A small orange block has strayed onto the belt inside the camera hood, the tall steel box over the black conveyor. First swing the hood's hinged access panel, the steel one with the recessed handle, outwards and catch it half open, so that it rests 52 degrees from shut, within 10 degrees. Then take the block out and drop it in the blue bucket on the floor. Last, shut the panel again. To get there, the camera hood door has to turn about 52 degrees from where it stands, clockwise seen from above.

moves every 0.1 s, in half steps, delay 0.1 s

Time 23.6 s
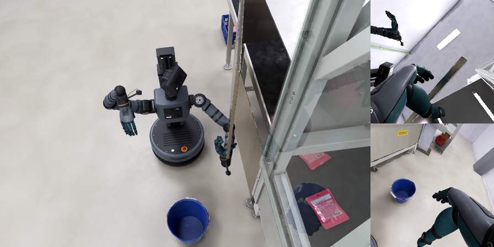C555 R404871508512599503515502401096t515488623i521606624m504606625r487607622l472604602e360875554 L538896489548414516587548502073t515498624i521412625m504408625r488407621l472404606e548946548

L478480506502506496500t500487500i500512500m500512500r500512500l500514502
L470490508502508494500t500489500i500505500m500512500r500512500l500514501
L460496510502510494500t500491500i500505500m500505500r500505500l500511500
L446498514502514492500t500502500i500502500m500505500r500505500l500504500
L436500518502516490500t500498500i500502500m500499500r500506500l500506500
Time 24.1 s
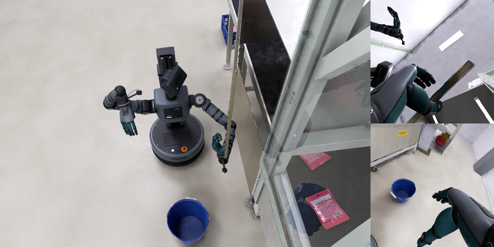C555 R404871508512599503515502401096t515488623i521606624m504606625r487607622l472604602e360876554 L531891490545412512589545497042t515484625i521427625m504426625r488425621l473422609e549944549

L430500520504516490500t501484497i500510498m500506499r500503500l500503500
L424500522504518488500t502467491i499517496m500509498l500502500
L418500526504522486500t504459486i499521494m500512497r500505500l500505500e498496494
L416500530502522486500t500503501i500491502m500498501r500499500l500499500
L422498530502520488500t500512503i501490502r500499500l500499500
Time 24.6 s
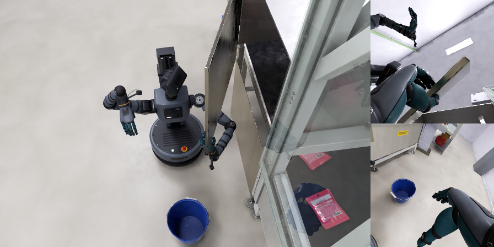C555 R404871508512599503515502401096t515488623i521606624m504606625r487607622l472604602e360876554 L511891495537407501591536482016t515467622i520437624m504435623r488430622l472428609e549944549

L422498532502520486500t500515503i501490502m500493502
L420500536502522486500t499507501i500496500
L422500540502522486500t500501500i500501500
L424500542502520486500t500496499
L424500542500520486500
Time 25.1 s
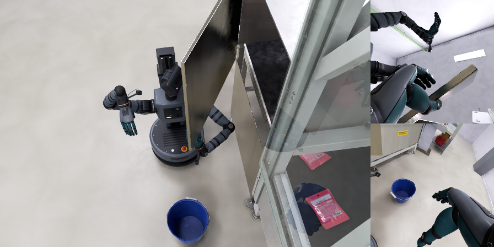C555 R404871508512599503515502401096t515488623i521606624m504606625r487607622l472604602e360876554 L488891504525403492590526464039t515482625i521428625m504429625r487429622l472427609e547945547

L426500544500522486500t500495500
L432500544500520486500
L438498544498518488500t500499500
L446500540498518490500
L454500534500516490500t500501500
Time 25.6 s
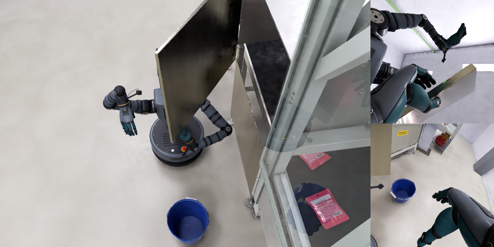C555 R403871508512599503515502401096t515488623i521606624m504606625r487607622l472604602e360876554 L466891516510401489583515446032t515476624i521429626m504429625r487429622l472427609e541946541

L462500528500512492500
L472500524498508494500
L480500518498506494500
L486498512500504496500
L494498508
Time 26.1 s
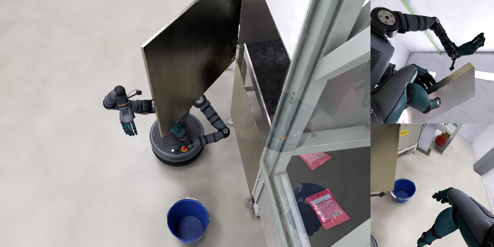C555 R403871508512599503515502401096t515488623i521606624m504606625r487607622l472604602e360876554 L457891522502401488578509439033t515477624i521429626m504429625r487429622l472427609e538946538

L500500504500502500500
hold
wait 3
L502498502
hold
hold
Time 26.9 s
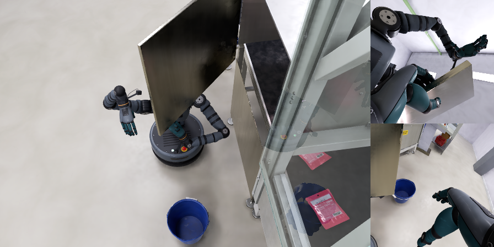C555 R403872508512599503515502401096t515488623i521606624m504606625r487607622l472604602e360876554 L456891523502401488578509438034t515477624i521429626m504429625r487429622l472427609e538946538

hold
L502516502t500505500i500495500m500495500r500495500l500494500
L502534502t500508500i500493500m500493500r500492500l500492500
L502552500t500507500
L504558498r500497500
L508546496502498502500
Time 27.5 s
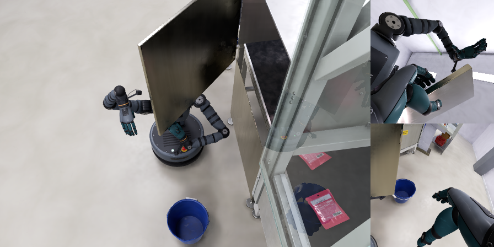C555 R403871508512599503515502401096t515488623i521606624m504606625r487607622l472604602e360876554 L457898523502401488578509438046t515484624i521423626m504423625r487422622l472420610e538948540

L516528492506498504500
L530514482512496506500
L544502470516494508500
L562492458522490514500
L578488444530486518500
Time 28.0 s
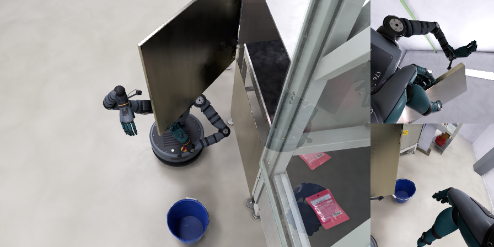C555 R403871508512599503515502401096t515488623i521606624m504606625r487607622l472604602e360876554 L463905518507402480579517441048t515485624i521422626m504422625r487421622l472419609e540951544

L588486436534482520500
L592482432534480522500e530488528
L594478430534478526500
L596476430536474526500
L596476432536472528500
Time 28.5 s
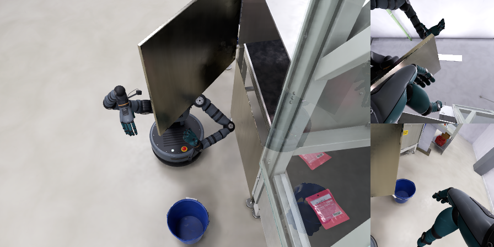C555 R403871508512599503515501401096t515488623i521606624m504606625r487607622l472604602e360875554 L488901499531416455580548465048t515485624i521422626m504422625r487421622l472419609e548949552

L594472436536470528500
L592468440536468528500
L590466446536468528500e506480494
L584464454536470528500e506476488
L582462462536470526500e502476484
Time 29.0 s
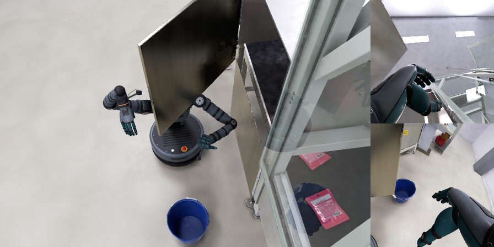C555 R404871508512599503515502401096t515488623i521606624m504606625r487607622l472604602e360876554 L519894480568451445565575513048t515485624i521422626m504422625r487421622l472419609e552945554

L580460468538470526500e500472480
L578458474538472526500e498464476
L576458482540474526500e500456476
L578458488540476526500
L578458496542480528500
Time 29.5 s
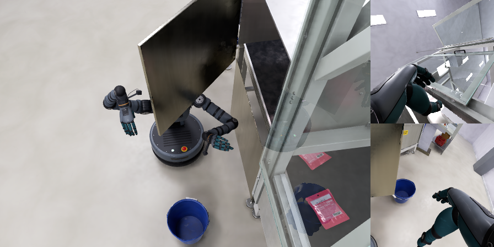C555 R404871508512599503515501401096t515488623i521606624m504606625r487607622l472604602e360875554 L540886473588485454539576552048t515485624i521422626m504422625r487421622l472419609e552937549

L580460502544482530500
L580460510544484528500
L580462516544488530500
L580466522544492530500
L580468528544494530500
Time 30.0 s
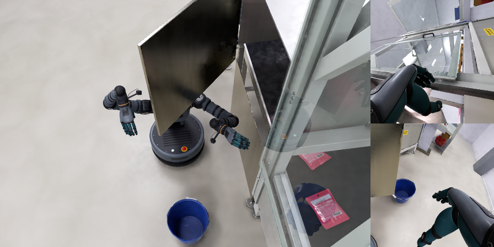C555 R404871508512599503515502401096t515488623i521606624m504606625r487607622l472604602e360875554 L565876475592531475507550586048t515485624i521422626m504422625r487421622l472419609e551918544

L580468536544496532500
L576470542542498532500
L568474544536500530500
L558480542532500524500
L542484534524502518500
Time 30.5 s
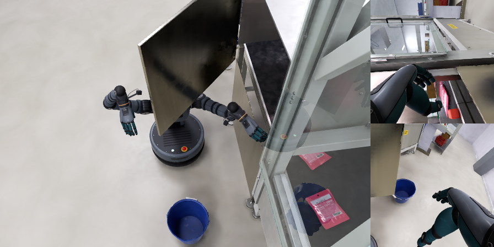C555 R404871508512599503515501401096t515488623i521606624m504606625r487607622l472604602e360875554 L585871486578563496495513599048t515485624i521422626m504422625r487421622l472419609e546896544

L526488524514500510500
L512492512506500504500
L502496504502500500500
hold
hold
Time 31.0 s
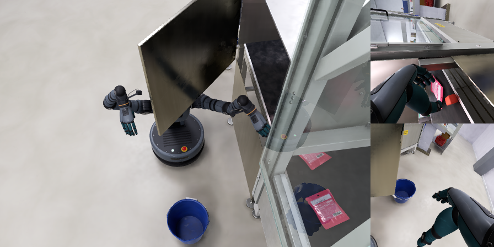C555 R404871508512599503515502401096t515488623i521606624m504606625r487607622l472604602e360875554 L590869490573569502495503600048t515485624i521422626m504422625r487421622l472419609e543889545

hold
hold
hold
L498500502
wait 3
L512502502498498500500
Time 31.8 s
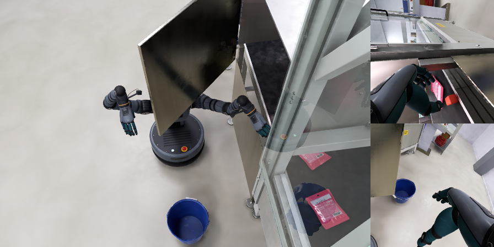C555 R404871508512599503515502401096t515488623i521606624m504606625r487607622l472604602e360875554 L590869490573568502494503600048t515485624i521422626m504422625r487421622l472419609e543889545

L530506502
L550514506498500502500
L562520510
L556526512500500500500
L542528512502500498500
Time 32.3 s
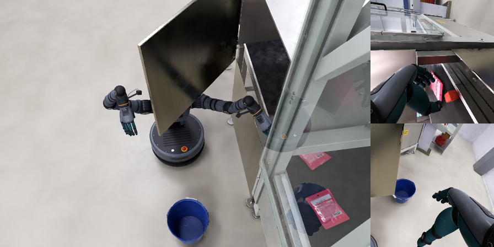C555 R404871508512599503515501401096t515488623i521606624m504606625r487607622l472604602e360875554 L600872491572569502494504600048t515485624i521422626m504422625r487421622l472419609e545889547

L530534508
L522538506
L518540504
L516538502
L512530502
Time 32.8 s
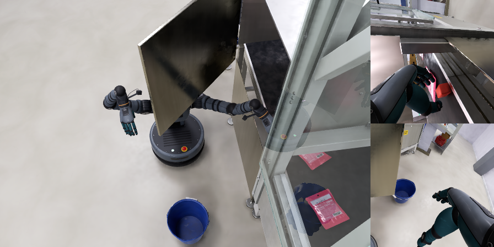C555 R404871508512599503515502401096t515488623i521606624m504606625r487607622l472604602e360876554 L610884493573569502494503600048t515485624i521422626m504422625r487421622l472419609e552900550

L506520502
L502508502
hold
hold
hold
hold
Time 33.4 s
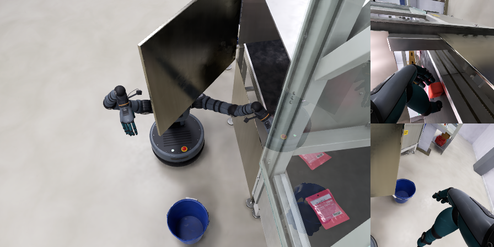C555 R404871508512599503515502401096t515488623i521606624m504606625r487607622l472604602e360875554 L611887493573569502494503600048t515485624i521422626m504422625r487421622l472419609e553902550

hold
L496498500
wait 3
Lt500493500i500507500m500506500r500506500l500505500
Lt500488500i500512500m500511500r500511500l500510500
Lt500487500i500513500m500512500r500512500l500511500
Lt500489500i500513500m500512500r500512500l500511500
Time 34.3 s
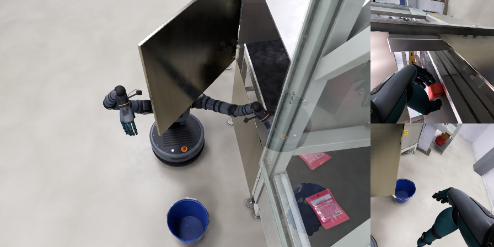C555 R404871508512599503515502401096t515488623i521606624m504606625r487607622l472604602e360875554 L611887493573569502494503600037t515479625i521428626m504427625r487427622l472424610e553902550

Lt500491500i500507500m500505500r500505500l500510500
Lt501493498i500505498m500502499r500506500
Lt502477492i499512495m501505497
Lt504464483i499519492m501510495
Lt505462481i499522491m501512495
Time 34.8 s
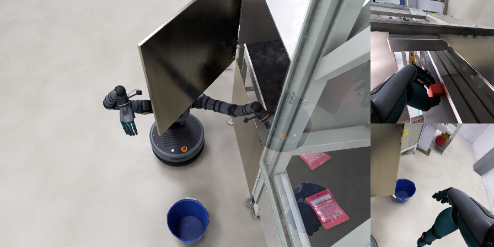C555 R404871508512599503515502401096t515488623i521606624m504606625r487607622l472604602e360875554 L611887493573569502494503600022t515472625i521436626m504433626r487439622l472438609e553902550

Lt504462482i499526490m500515495r500501500l500501500
Lt504464483i498527489m500516494r500502500l500502500
hold
hold
L490492502m501512495
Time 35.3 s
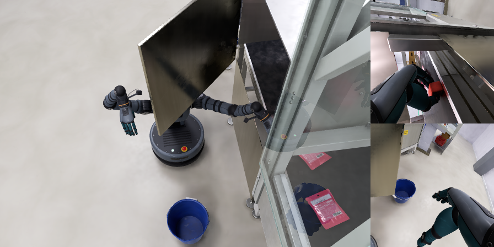C555 R404871508512599503515502401096t515488623i521606624m504606625r487607622l472604602e360875554 L611887493573569502494503600019t516469624i515435625m503435625r487442622l472440609e553902550

L478484500
L462472498
L450466498t501463482i504528489
L446470498500502500500
L444480498502502500500t500463482i500527489e492494494
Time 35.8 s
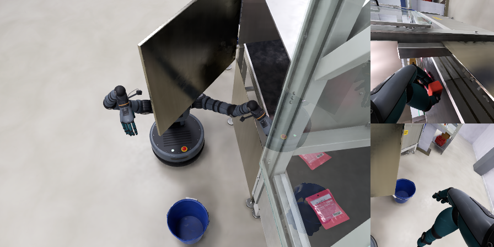C555 R404871508512599503515502401096t515488623i521606624m504606625r487607622l472604602e360875554 L604882492573569502494503600020t517469624i519435626m503435625r487442622l472440609e551900548

L428492496502502500500t504463483i491521492m500515494
L412504490500504498500t510465484i491517493m500517493
L398518478500508498500t512467485i495519492
L392532468502512500500t512468486
L396546456502514500500i497522491m502515494
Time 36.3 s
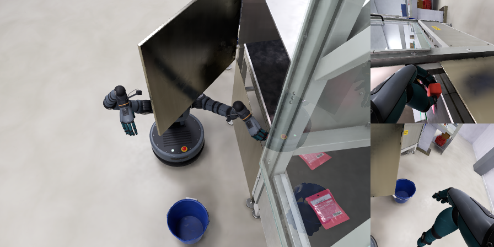C555 R404871508512599503515502401096t515488623i521606624m504606625r487607622l472604602e360875554 L579883488574567499499503600020t511469623i523436626m503433626r487443621l472440609e549905543

L404554448500514500500t509468486
L410562442498516500500i498524491
L418568438498518500500
L424572436500518500500
L428574436498518500500
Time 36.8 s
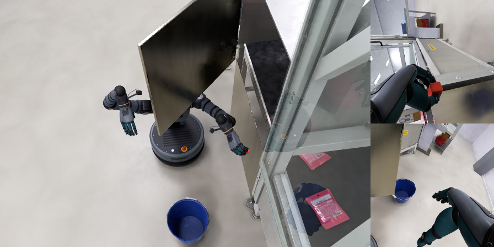C555 R404871508512599503515502401096t515488623i521606624m504606625r487607622l472604602e360875554 L554899471574567487515503599020t515470624i524435626m504434625r487442622l472440609e543918535

L430578436498518500500
L432580436498518500500
L436580438498520500500
L436584440496520500500e478544492
L438586442496518498500e478540494
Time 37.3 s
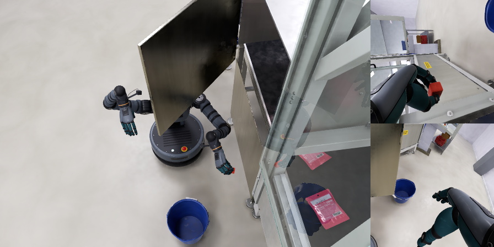C555 R403871508512599503515501401096t515488623i521606624m504606625r487607622l472604602e360875554 L535922452570566473532504595020t515470624i524435626m504434625r487442622l472440609e536930531

L438588444496520498500t507467485i496524490m500512495
L436588448496520500500
L436590450496520500500
L436592454496520498500
L434594458496520498500t507466485i497526490
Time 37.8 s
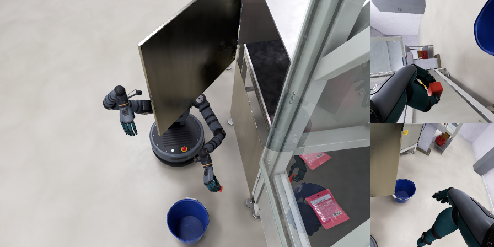C555 R403871508512599503515501401096t515488623i521606624m504606625r487607622l472604602e360875554 L519944438565564461547506588020t516470624i523435626m504435625r487442622l472440609e529939530

L432592464496520500500
L430594468496518500500
L428594474496518498500
L428594482496518498500t503467485m501509496
L426594490496518498500
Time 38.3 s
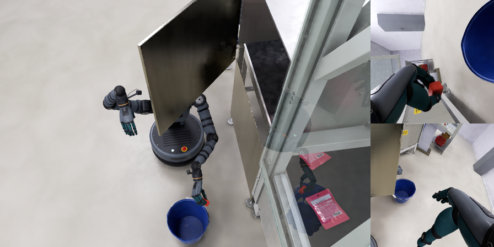C555 R403871508512599503515501401096t515488623i521606624m504606625r487607622l472604602e360875554 L499971427558562448562508578019t519470624i521434626m504437625r487443622l472440609e517949529

L424590496496518500500t502468486i499526490
L426582502496516500500
L436570506496512498500
L452552508496510498500
L470530508
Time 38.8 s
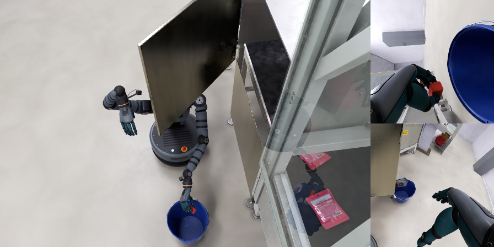C555 R403872508512599503515501401096t515488623i521606624m504606625r487607622l472604602e360875554 L478995425551560438573509568020t516470624i526435626m505435625r487442622l472440609e501955530

L488514506e492496498
L498502504500502500500e502494496
Li494526489m500511496
L500498502
Lt504475491i493521492m500509497
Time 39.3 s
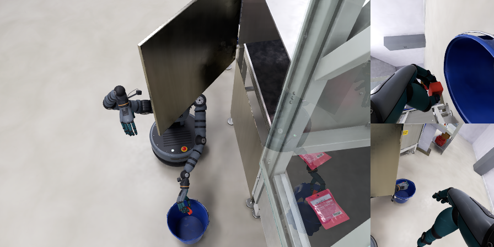C555 R403871508512599503515501401096t515488623i521606624m504606625r487607622l472604602e360875554 L474999426549559436575509566020t516470624i527436626m505434625r487442622l472440609e498956530

Lt502491498i495507498m500503499
Lt501500500i499498501m500500499l500499500
Lt501500500i502498500m500498500r500498500l500498500
Lt501500500i501497500m500498500r500497500l500497500
Lt500501499i500497499m500498500r500496500l500497500
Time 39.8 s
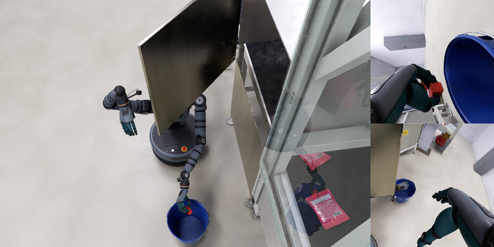C555 R403872508512599503515502401096t515488623i521606624m504606625r487607622l472604602e360875554 L474999426549559436575509566024t516473624i527434627m505433625r487441622l472439609e498956530

Lt500505499i500493499m500495499r500493500l500493500
Lt500510500i497490500m500490500r500490500l501488500
Li497493499m499492500r500490500l500489500
Lt500505501i496497500m499497501r500490500l500491500
Lt499501500m499501500
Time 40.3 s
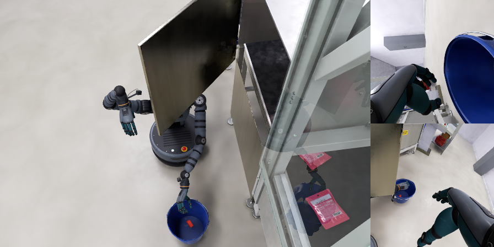C555 R403872508512599503515502401096t515488623i521606624m504606625r487607622l472604602e360875554 L474999426549559436575509566043t516481624i524424626m504423625r487429622l472426610e498956530

Li498500500m500501500
hold
Li499501500
hold
hold
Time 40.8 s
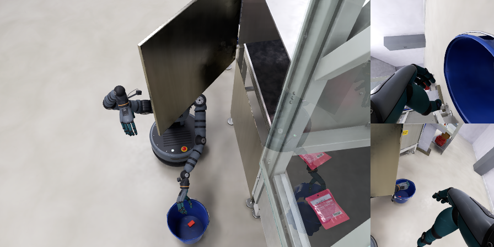C555 R403872508512599503515502401096t515488623i521606624m504606625r487607622l472604602e360875554 L474999426549559436575509566042t515481624i521424625m504424625r487424622l472422610e498956530

hold
L502498502
L504498502
hold
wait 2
L492486506496500500500
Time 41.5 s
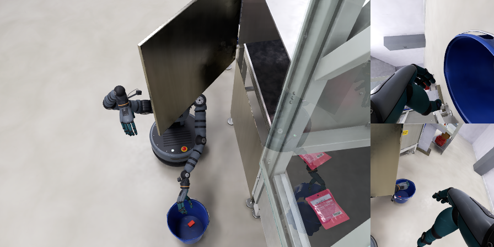C555 R403872508512599503515502401096t515488623i521606624m504606625r487607622l472604602e360875554 L474999426549559436575509566042t515481624i521425626m504424625r487424622l472422610e499956530

L482470512492502496500
L468450520484502492500
L456432530478502490500
L444418542472502488500
L440410550466500488500
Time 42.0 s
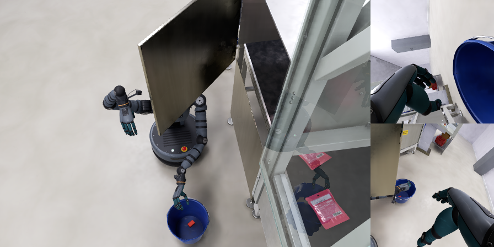C555 R403872508512599503515502401096t515488623i521606624m504606625r487607622l472604602e360875554 L467989430551549429577512563042t515481624i521425626m504424625r487424622l472422610e501960532

L442408556464500488500
L444408562462500488500
L446410568460498490500e486512510
L448410572460498490500e486504504
L454412576462498492500e490492494
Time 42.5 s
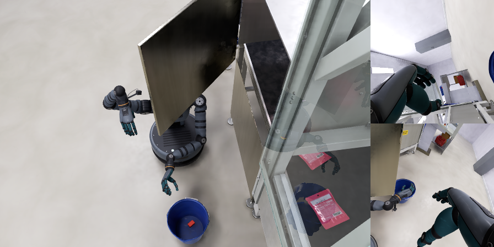C555 R403872508512599503515502401096t515488623i521606624m504606625r487607622l472604602e360875554 L451962446554516418579525557042t515481624i521425626m504424625r487424622l472422610e499965537

L458414578460496494500e494476478
L460414582460496494500e494458464
L462416584460496494500e486454464
L466418586460496496500e476468480
L470418586460498498500e472482490
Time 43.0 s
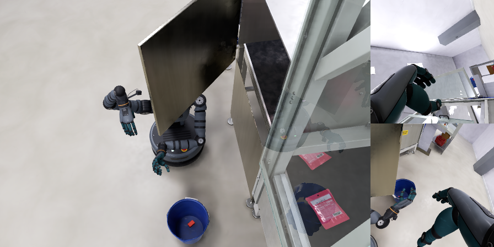C555 R403872508512599503515502401096t515488623i521606624m504606625r487607622l472604602e360875554 L439937468556482419579540546042t515481624i521425626m504424625r487424622l472422610e497958531

L472418588460498498500e470492498
L476418590460496500500e468494500
L480418590460496502500e468484496
L482416590460498502500
L486416590460500502500e474486496
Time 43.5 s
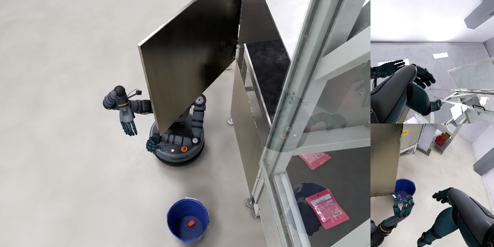C555 R403871508512599503515502401096t515488623i521606624m504606625r487607622l472604602e360875554 L432914493558454433579554530042t515481624i521425626m504424625r487424622l472422610e489954530

L492416586460500504500e476490498
L498422574462500504500
L502432562468500504500
L502450546476500504500
L502468528484500502500
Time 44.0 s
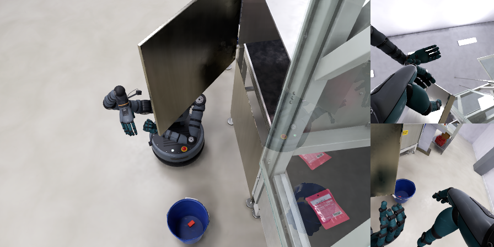C555 R403871508512599503515502401096t515488623i521606624m504606625r487607622l472604602e360875554 L430891515559435452577564509042t515481624i521425626m504424625r487424622l472422610e483949528

L502484512
L502494504498500500500
hold
L502500502
L504500500
L512500492
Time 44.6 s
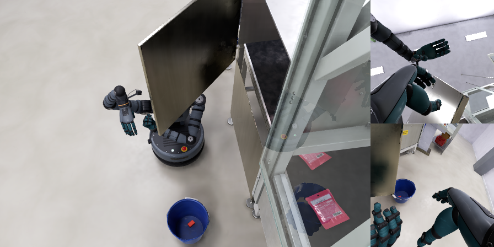C555 R403872508512599503515502401096t515488623i521606624m504606625r487607622l472604602e360875554 L430887519560433457576565504042t515481624i521425626m504424625r487424622l472422610e482947527

L522500484
L530500478
L534500474
L538500474500498504500
L542500474500496506500e534494494
